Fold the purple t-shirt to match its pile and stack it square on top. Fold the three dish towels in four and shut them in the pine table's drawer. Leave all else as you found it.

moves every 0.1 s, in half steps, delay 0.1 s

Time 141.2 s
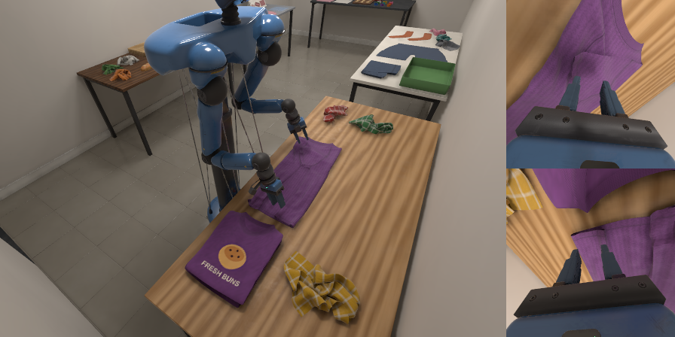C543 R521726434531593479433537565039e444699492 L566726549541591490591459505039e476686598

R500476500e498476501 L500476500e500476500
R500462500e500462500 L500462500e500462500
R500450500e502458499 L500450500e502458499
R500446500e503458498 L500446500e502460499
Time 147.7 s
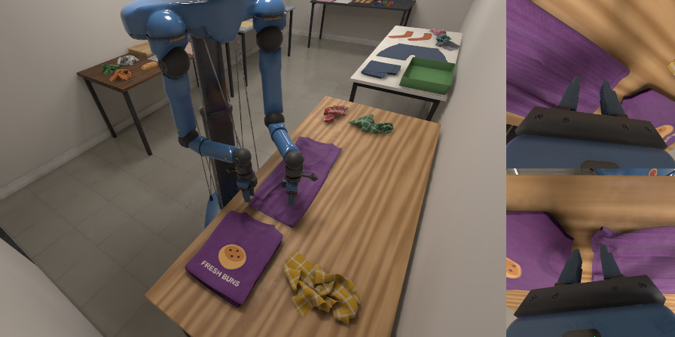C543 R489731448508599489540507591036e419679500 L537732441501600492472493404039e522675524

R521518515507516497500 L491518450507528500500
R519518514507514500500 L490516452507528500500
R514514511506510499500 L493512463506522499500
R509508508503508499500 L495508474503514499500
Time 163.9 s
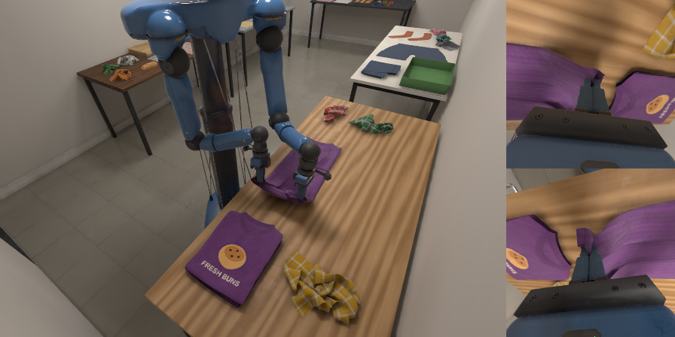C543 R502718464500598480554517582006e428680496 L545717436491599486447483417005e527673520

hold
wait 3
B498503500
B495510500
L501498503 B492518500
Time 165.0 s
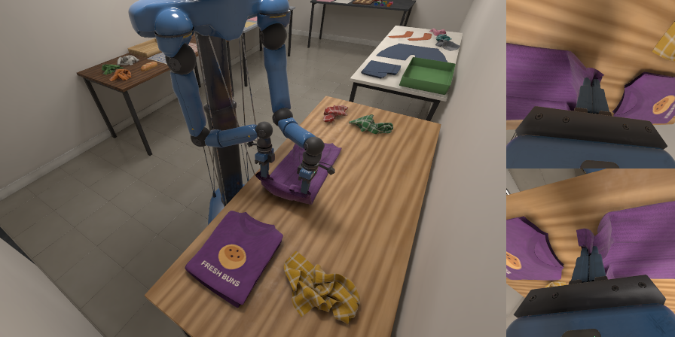C543 R509718474500598480554517583006e434680506 L552717446491599486447483417005e534673530

B480542501
B480543501
B481542501
B481540500
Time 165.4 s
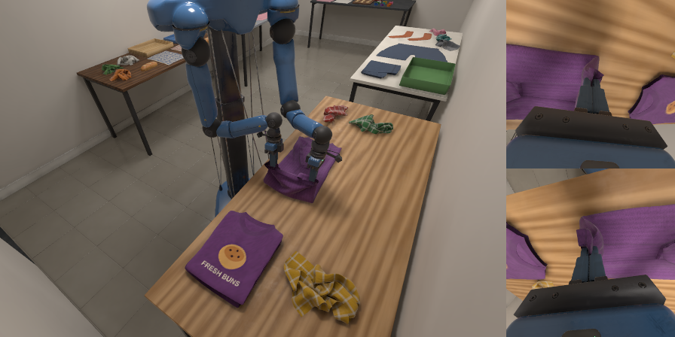C543 R522717494500598480554517583006e449680527 L565717466491599486447483417005e548673552

B482538500
B484534501
B487529501
R498500499 B490522500
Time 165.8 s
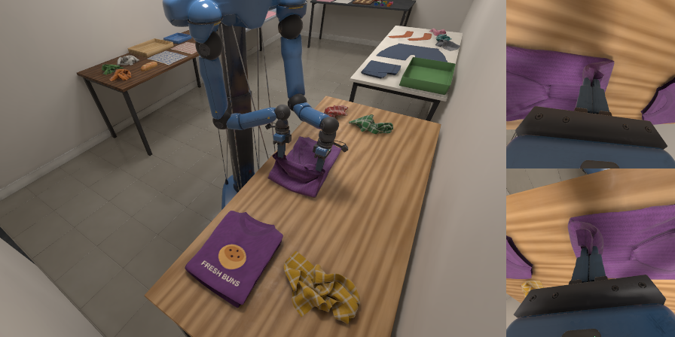C543 R531717508500598480553517583006e456680539 L574717481491599485447483417005e555673564

B493514500
B497507500
hold
hold
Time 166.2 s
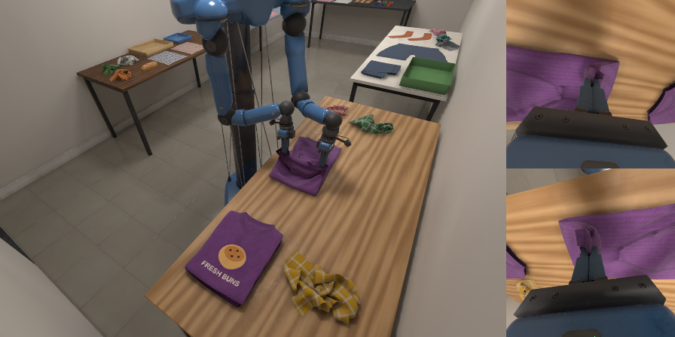C543 R536717515499598480553518583006e461680546 L579717487491598485447483417005e560673570

hold
hold
hold
hold
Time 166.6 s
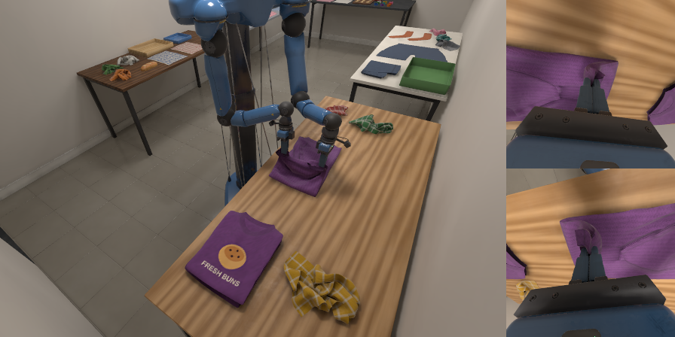C543 R535718514500598480553517583006e460680545 L578717486491599486447483417005e560673570

hold
hold
hold
B499502500
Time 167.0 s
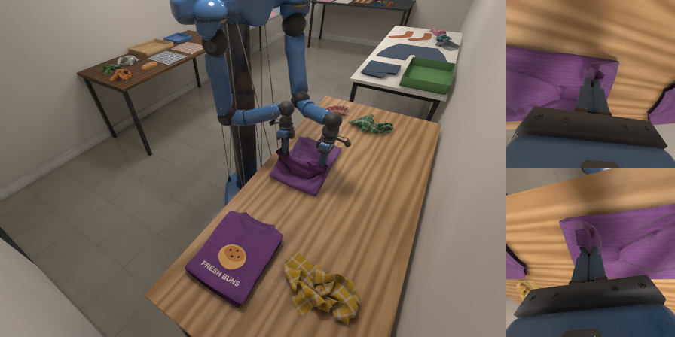C543 R535717514500598480553517583006e461680545 L579717487491599486447483417005e560673570

B496509500
B492518500
B488526500
B484532500
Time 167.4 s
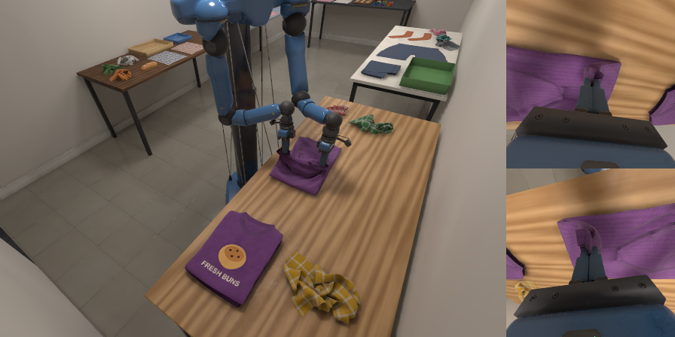C543 R538718518500598480554517583006e465680552 L581717491491599486447484417005e564673577

B482537500
B481541500
B480542500
B480540500
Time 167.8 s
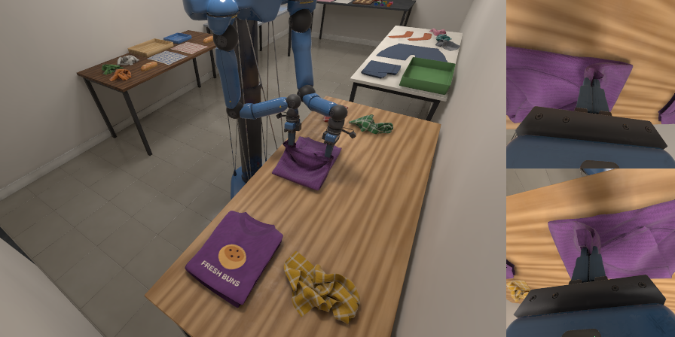C543 R549717535500598480553517583006e475680569 L592717508491599486447483417005e574673593

B482537500
B485534500
B487528500
B490521500
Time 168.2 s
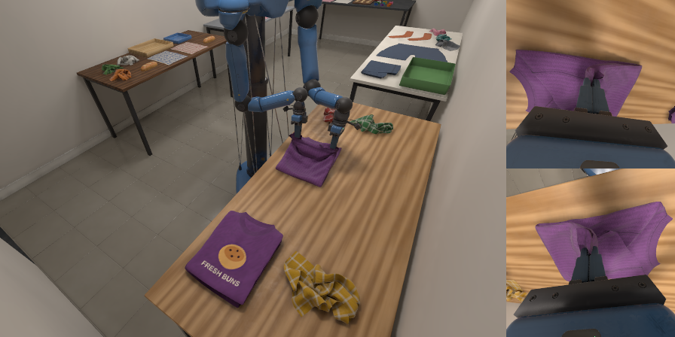C543 R558717549500598480553517583006e483680580 L601717522491598485447483417005e582673605

B494512500
hold
hold
hold
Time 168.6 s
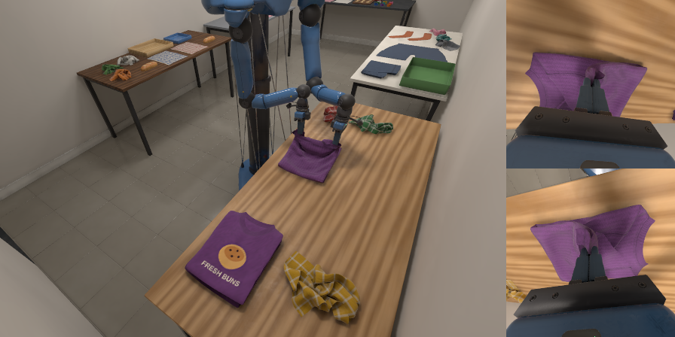C543 R562717555499598479553518583006e486680586 L605717528491598485447482417005e585673611

hold
hold
hold
hold
